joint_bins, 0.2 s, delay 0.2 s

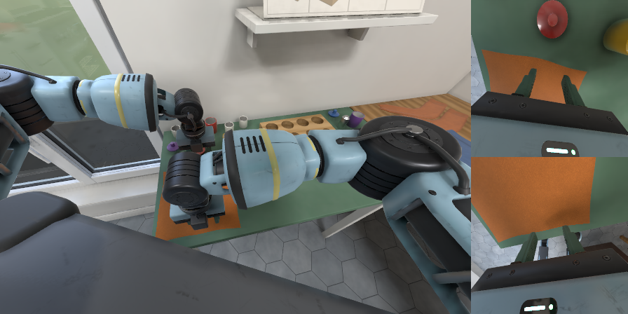R joints 115 -11 -99 100 88 -81 86, 300 135 59, 0 0 -100, 43 -90 0, 51. L joints 124 44 -110 103 -88 74 -97, 502 231 59, 0 0 -100, 43 -90 0, 51. Torso joints 413. Base. Head 15 50. Camera 185 20 495, 62 17 -77, 26 -97 0

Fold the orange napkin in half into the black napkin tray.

128 128 128 128 128 128 128 118 128 128 128 128 128 128 128 118 128 125 135 128 128 128
